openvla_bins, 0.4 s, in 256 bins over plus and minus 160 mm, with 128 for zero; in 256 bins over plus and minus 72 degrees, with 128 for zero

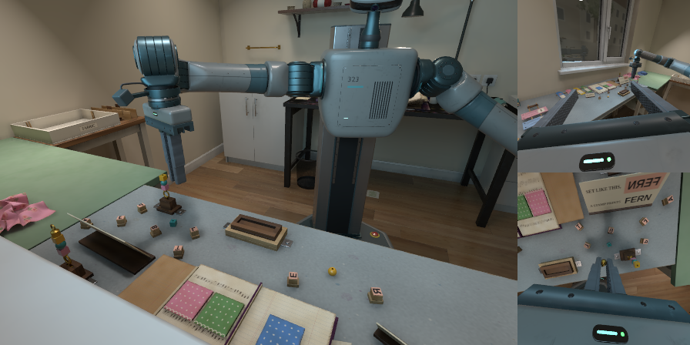R -190 10 628, 3 90 43, -70 -29 66, 13. L 633 -142 483, -94 23 -26, -35 -59 73, 128. Base. Camera 1192, -3 -90 -44

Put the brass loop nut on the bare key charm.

97 106 153 129 147 137 18 128 128 128 128 128 128 255 128 128 128
